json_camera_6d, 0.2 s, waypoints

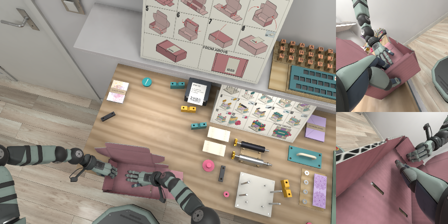R -115 336 1179, -10 32 94, -98 -20 -3, 25, tips 47 87 63, 23 121 81, 3 130 84, -15 122 81. L -276 303 1135, 12 58 80, -98 -6 19, 17, tips 12 -25 104, 14 -53 104, 3 -55 104, -11 -55 102. Base. Camera 1980, -1 -35 -94
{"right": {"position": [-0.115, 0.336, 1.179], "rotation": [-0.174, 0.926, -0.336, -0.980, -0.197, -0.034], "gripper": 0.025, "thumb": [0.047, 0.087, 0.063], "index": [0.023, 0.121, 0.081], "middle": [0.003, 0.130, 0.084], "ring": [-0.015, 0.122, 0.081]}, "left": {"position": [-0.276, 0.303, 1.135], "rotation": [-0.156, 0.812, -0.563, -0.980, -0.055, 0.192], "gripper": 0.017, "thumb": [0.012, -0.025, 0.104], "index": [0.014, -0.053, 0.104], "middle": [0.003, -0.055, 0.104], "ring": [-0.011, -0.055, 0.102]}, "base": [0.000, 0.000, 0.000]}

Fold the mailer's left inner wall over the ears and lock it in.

{"right": {"position": [-0.108, 0.342, 1.189], "rotation": [-0.186, 0.918, -0.351, -0.981, -0.190, 0.023], "gripper": 0.011, "thumb": [0.046, 0.087, 0.063], "index": [0.023, 0.120, 0.083], "middle": [0.002, 0.099, 0.106], "ring": [-0.015, 0.122, 0.081]}, "left": {"position": [-0.278, 0.308, 1.147], "rotation": [-0.135, 0.693, -0.708, -0.975, 0.034, 0.218], "gripper": 0.003, "thumb": [0.014, -0.041, 0.099], "index": [0.018, -0.045, 0.103], "middle": [0.004, -0.051, 0.104], "ring": [-0.011, -0.055, 0.102]}, "base": [0.000, 0.000, 0.000]}
